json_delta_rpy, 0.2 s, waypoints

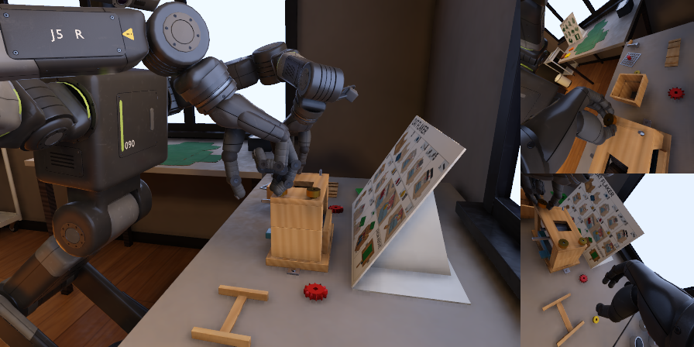R 447 -245 221, 0 0 -100, 85 53 0, 40, tips 15 19 124, 24 74 125, 6 74 125, -10 40 66, -21 39 59. L 445 83 165, -1 0 -100, 72 -70 -1, 18, tips 15 -30 124, 25 -62 125, 5 -63 125, -10 -43 56, -22 -42 51. Base. Camera 574 -701 377, -25 93 -28, 97 25 -2

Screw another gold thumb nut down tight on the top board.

{"right": {"position": {"x": 0.0, "y": 0.0, "z": -0.1}, "thumb": {"thumb_x": -0.3, "thumb_y": -0.3, "thumb_z": 0.3}, "index": {"index_x": 0.0, "index_y": 0.1, "index_z": 0.0}, "middle": {"middle_x": -0.5, "middle_y": 0.4, "middle_z": 0.0}, "ring": {"ring_x": 0.0, "ring_y": 0.0, "ring_z": -0.2}, "little": {"little_x": -0.6, "little_y": -0.3, "little_z": 0.2}}, "left": {"position": {"x": 1.0, "y": 0.4, "z": 2.0}, "rotation": {"roll": -0.3, "pitch": -0.3, "yaw": 10.0}, "grip": 0.18, "thumb": {"thumb_x": 0.0, "thumb_y": 1.0, "thumb_z": 0.0}, "index": {"index_x": 0.0, "index_y": -1.0, "index_z": 0.0}, "middle": {"middle_x": 0.0, "middle_y": -1.0, "middle_z": 0.0}, "ring": {"ring_x": -0.1, "ring_y": -0.3, "ring_z": -0.2}, "little": {"little_x": 0.4, "little_y": 0.0, "little_z": 0.0}}, "base": {"forward": -0.2, "left": -0.1, "turn_left": 0.0}}
